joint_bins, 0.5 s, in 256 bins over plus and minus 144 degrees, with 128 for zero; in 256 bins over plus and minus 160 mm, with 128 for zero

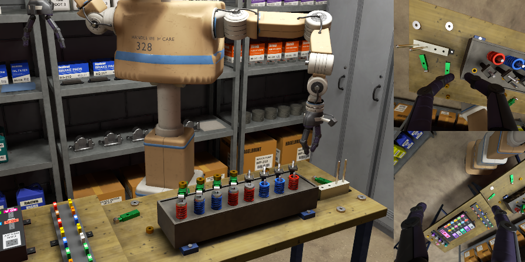R joints -12 146 31 111 -71 53 53, 311 -354 1363, 0 0 -100, 0 100 0, 126, tips 0 -74 146, 0 74 147. L joints 67 97 -97 100 -60 -2 -121, 187 587 1010, 0 -1 -100, 84 -55 0, 18, tips 0 17 146, 0 -17 147. Torso joints 704. Base. Camera 1574 528 1582, -91 -23 -35, -25 97 0

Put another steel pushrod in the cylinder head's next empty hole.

128 128 128 128 128 128 128 255 128 128 128 128 128 128 129 130 116 112 137 138 124 37 128 128 128 128 128 128 128 128 128 128
